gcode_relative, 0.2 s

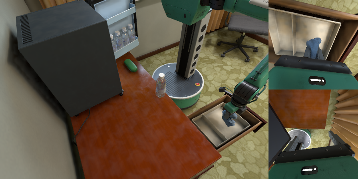R 471 -430 989, 0 0 -100, 0 -100 0, 110. L 422 660 740, 0 0 -100, -98 20 0, 16. Base. Camera 1049 725 1498, -36 -56 -75, -78 62 -9

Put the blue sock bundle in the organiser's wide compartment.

T2 G91 G1 X-0.2 Y-0.4 Z-32.2 A0.0 B0.0 C0.0 S8.3
